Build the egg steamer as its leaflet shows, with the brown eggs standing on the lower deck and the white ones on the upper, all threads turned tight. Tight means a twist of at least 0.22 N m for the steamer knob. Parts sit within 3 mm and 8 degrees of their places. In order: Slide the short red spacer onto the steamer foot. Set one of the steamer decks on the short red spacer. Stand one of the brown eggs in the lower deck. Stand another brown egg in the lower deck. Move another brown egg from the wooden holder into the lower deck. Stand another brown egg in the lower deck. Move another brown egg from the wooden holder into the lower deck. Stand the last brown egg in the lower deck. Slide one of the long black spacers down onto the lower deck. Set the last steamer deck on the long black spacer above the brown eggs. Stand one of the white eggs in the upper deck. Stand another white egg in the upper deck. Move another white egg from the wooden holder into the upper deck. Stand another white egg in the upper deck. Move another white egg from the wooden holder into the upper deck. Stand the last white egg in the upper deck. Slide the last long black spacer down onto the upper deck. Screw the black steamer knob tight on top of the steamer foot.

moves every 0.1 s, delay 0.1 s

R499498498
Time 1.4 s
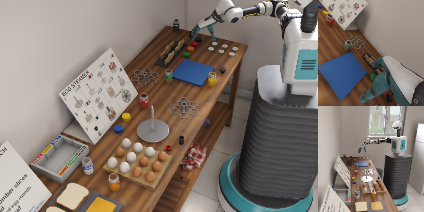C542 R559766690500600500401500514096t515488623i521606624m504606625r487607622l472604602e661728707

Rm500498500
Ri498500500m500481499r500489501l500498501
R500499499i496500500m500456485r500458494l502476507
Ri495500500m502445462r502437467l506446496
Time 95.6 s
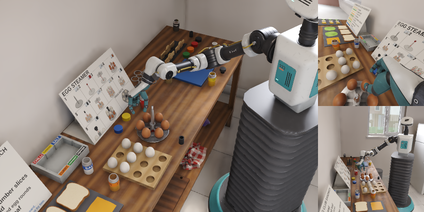C542 R472781557510591460402501478023t515521624i515574625m507543575r490540566l479539559e563751618

B481486478
B475481470
B470478464
B467477460
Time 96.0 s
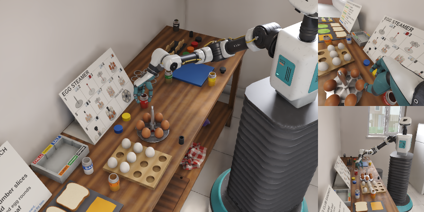C542 R478781580507591459401501485023t515521624i515574625m507543575r490540566l479539559e572750632

B465476459
B467477461
B471479465
B476483470
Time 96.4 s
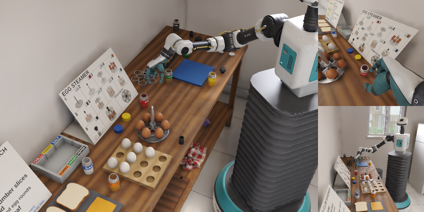C542 R492781615502591458400501498023t515520624i515574625m507543575r490540566l479539559e591751655

B482487478
B489492487
B496496494
B496495493
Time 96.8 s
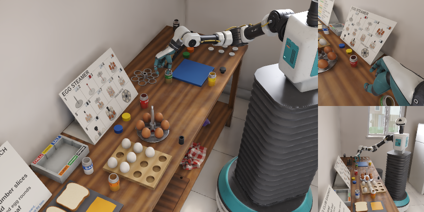C542 R500781631499591458400501503023t515520624i515574625m507543575r490540566l479539559e603751667

B492489486
B486483478
B481477471
B477473466
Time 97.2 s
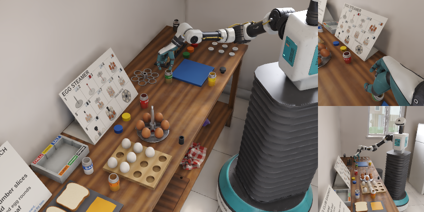C542 R505782645498591459400501509023t515520624i515574625m507543575r490540566l479539559e609751675

B475470463
B475470462
B476471462
B478473465
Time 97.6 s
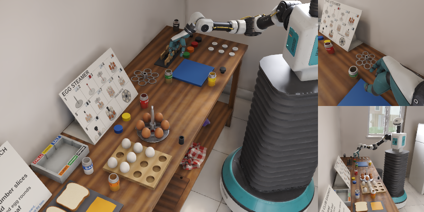C542 R522781678493591459402501520023t515520624i515574625m507543575r490540566l479539559e627751694

B481477470
B485482476
B490487484
B495494493
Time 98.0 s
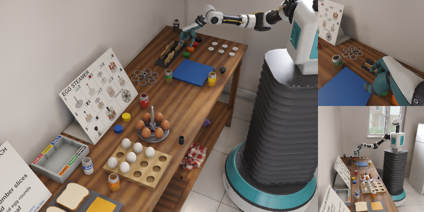C542 R536781700489591460404501528023t515520624i515574625m507543575r490540566l479539559e644751708

hold
hold
hold
hold
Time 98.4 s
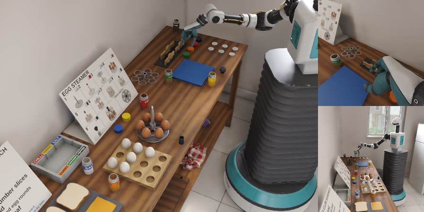C542 R537781700489591460404501529023t515520624i515574625m507543575r490540566l479539559e646751710

hold
hold
hold
hold
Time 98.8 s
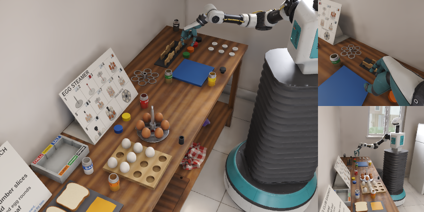C542 R537781701489591460404501529023t515520624i515574625m507543575r490540566l479539559e646751710

R503501509500504499500
R507504522499509499500
R511508536499514499500
R515510546499519498500
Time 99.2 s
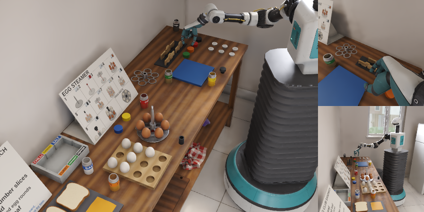C542 R539783708486591460407502537023t515520624i515574625m507543575r490540566l479539559e648749712

R518510553500522498500
R519509556500522499500
R520507557500522500500
R520505558501522500500
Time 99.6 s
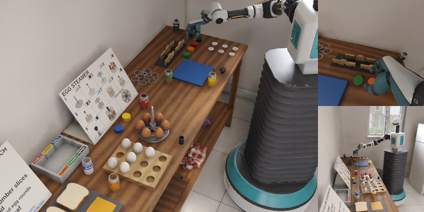C542 R546788732476591465424505565023t515520624i515574625m507543575r490540566l479539559e656738721

R521503558501522500500
R521502557501522501500
R520500553502520502500
R518498547502518502500
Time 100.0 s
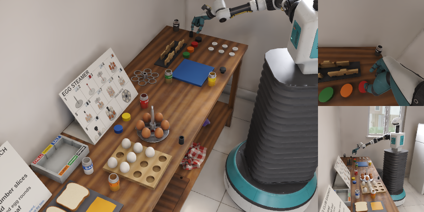C542 R554790758466591476448504586023t515520624i515574625m507543575r490540566l479539559e660727726

R516498539501515501500
R513499531501512501500
R510501523502509501500
R508502517502507501500
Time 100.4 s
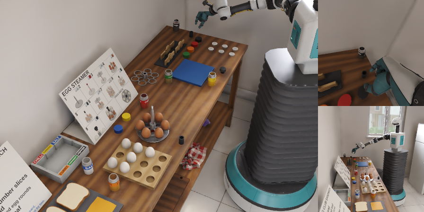C542 R559791775460590485467501594023t515520624i515574625m507543575r490540566l479539559e660726727

R505502511501504501500
R503503505500502501500
R502502502
R502500500501501500500
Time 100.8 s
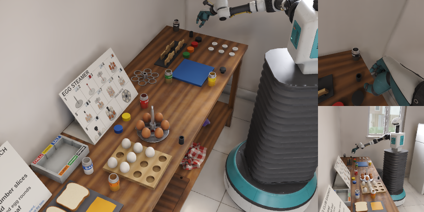C542 R561793780458590487472500596023t515520624i515574625m507543575r490540566l479539559e659730725

hold
hold
R501498498
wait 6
R493504499
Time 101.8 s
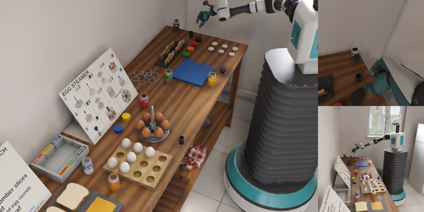C542 R561793780458590489473500596023t515520624i515574625m507543575r490540566l479539559e659731724

R484511498
R476520497
R474525497500500500500
R481525496
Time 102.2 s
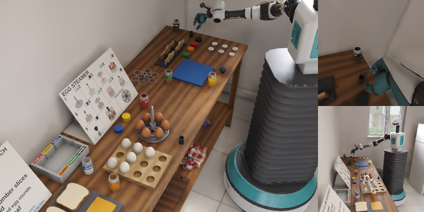C542 R555798780458590488473500596023t515520624i515574625m507543575r490540566l479539559e650743717

R491519496
R499512498
R502505499
R502501499
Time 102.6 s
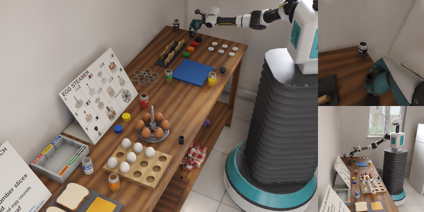C542 R549808779458590488473500596023t515520624i515574625m507543575r490540566l479539559e638749709

hold
hold
Rt500505500i500495500
hold
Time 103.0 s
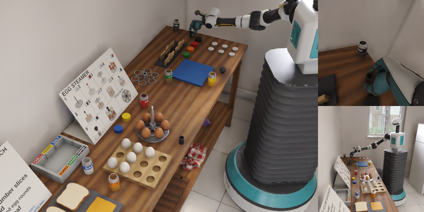C542 R549809779458590488473500596023t515521624i515574625m507543575r490540566l479539559e637749709

Ri500495500
Rt500504500i500495500
Ri500495500
Rt500503500i500495500
